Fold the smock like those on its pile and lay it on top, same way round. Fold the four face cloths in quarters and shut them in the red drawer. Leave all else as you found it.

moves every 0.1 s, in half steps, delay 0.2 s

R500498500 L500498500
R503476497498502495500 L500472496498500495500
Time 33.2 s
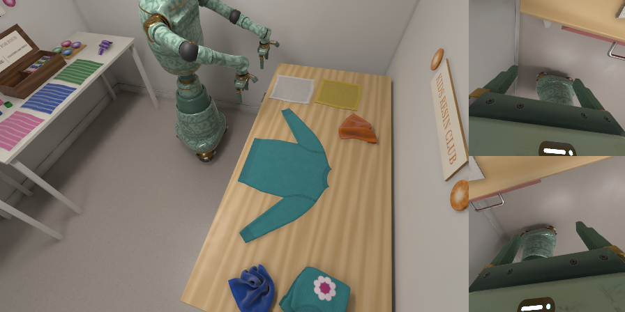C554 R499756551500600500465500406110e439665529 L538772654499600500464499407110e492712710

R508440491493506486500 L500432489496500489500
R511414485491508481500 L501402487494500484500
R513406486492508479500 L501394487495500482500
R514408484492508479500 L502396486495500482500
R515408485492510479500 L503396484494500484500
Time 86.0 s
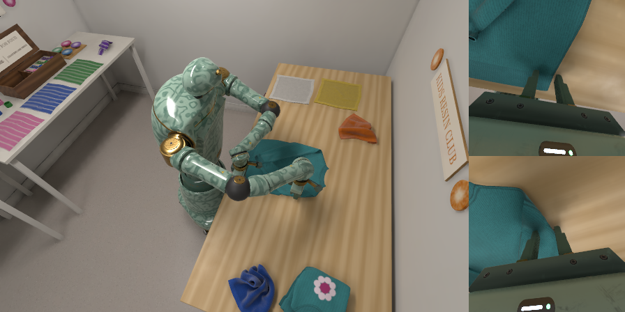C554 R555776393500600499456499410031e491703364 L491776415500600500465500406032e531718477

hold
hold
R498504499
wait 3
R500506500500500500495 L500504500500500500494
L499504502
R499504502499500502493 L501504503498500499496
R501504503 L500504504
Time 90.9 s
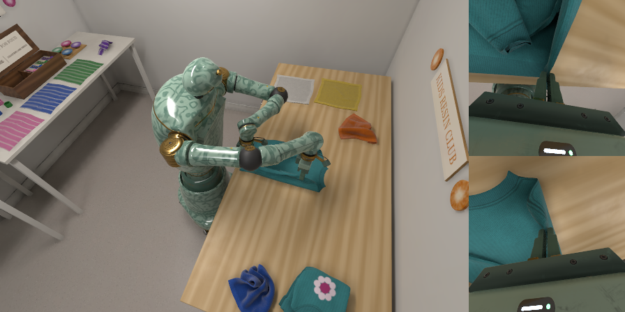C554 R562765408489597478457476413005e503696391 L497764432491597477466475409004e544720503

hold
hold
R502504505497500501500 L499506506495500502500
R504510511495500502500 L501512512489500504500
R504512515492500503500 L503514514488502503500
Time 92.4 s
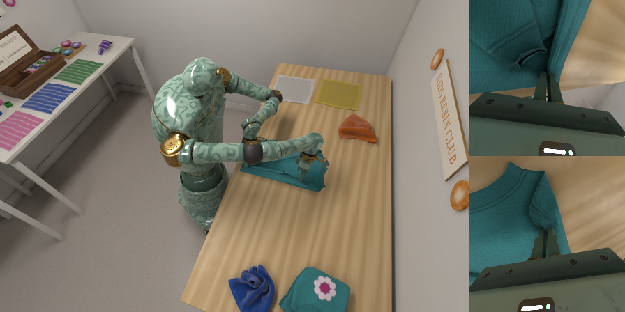C554 R563774411484594470454466418005e506704403 L498774435485590460468457416004e540738521

R499498502499500502519 L498498499500500500520
hold
R500500500500500500500
hold
R501498503501500498506 L500502504500500500506
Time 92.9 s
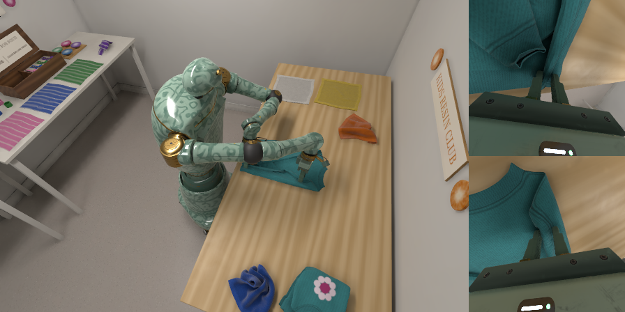C554 R563773411483594470455465418024e506704405 L498773435485590459468456416024e540737521

R503490512505502498500 L504496515
R506480522510502498500 L509486524503500499500
R503462519511500494500 L510464522508500497500
R497446507512500492500 L504448515516498494500
R493438501512500492500 L502440510518498493500
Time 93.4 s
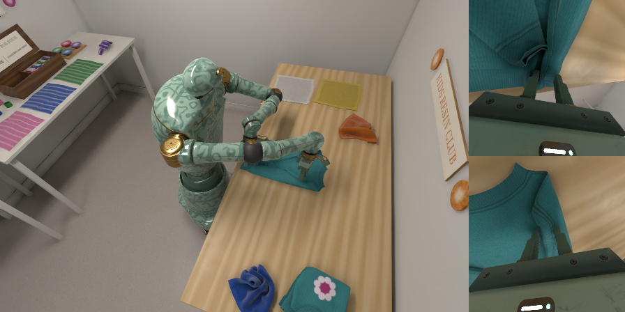C554 R564772414484595473453469417030e506703404 L499772438485590460468457416030e541736523

R495444502511500494500 L502446510518500493500
R497466503 L501466507
L501488503504500500500
L500498500
hold
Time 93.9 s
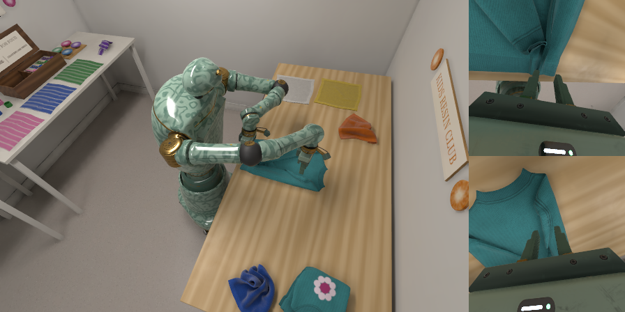C554 R563759415490598482452480415030e504693394 L500759441490595472466470411030e546718516

R493496501 L506498507
R475488502505498498500 L533488530503500497500e505490539
R458482506509498495500 L562478553508500497500e506476566
R447478505511498496500 L574472565511500496500e502470580
R446476505511496496500 L576472566511500496500
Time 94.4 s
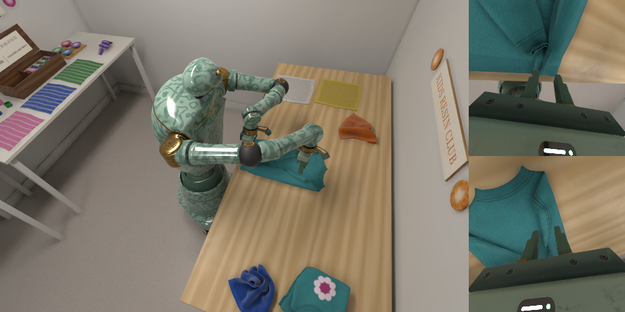C554 R561758415491598483452481414030e503691391 L503758443490596473466471410030e547717519

R446474505511496496500 L576474566511500496500
R446476505511498496500 L578474567512500497500
R447476505511498496500e469496445 L578472567512500497500
R446476505511498496500 L578472567511500496500
R446478505511498496500 L576474566511500496500
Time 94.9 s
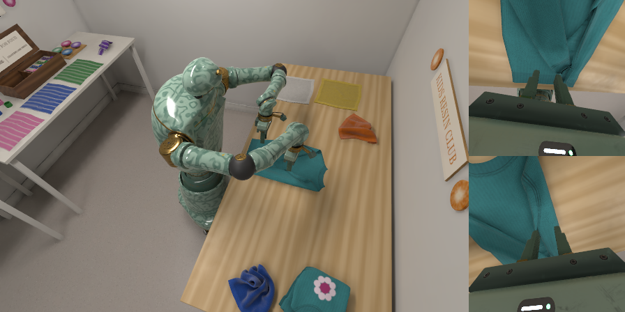C554 R546751416497600493454492411030e494686371 L525751462494598483465482408030e545707543

R449480512508496497500 L577474558511498494500
R453488543505496498500 L577482523509496495500e498490504
R459494574502494501500 L579492489507496494500e510500472
R463500589 L578496471506496496500e516500454
R465500590500494500500 L577496468505494493500
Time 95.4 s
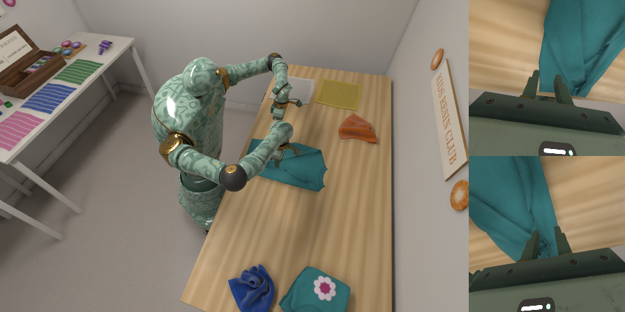C554 R534747421501600500456500410030e489685364 L544745474497599490466490407030e543703551

R463500589500494500500 L575494467505494493500
R462500588502494501500 L577494468505494493500
R463500589502494501500 L579494469505494493500
R463500589 L578494466503494493500
R463498591500496500500 L575494467503494493500
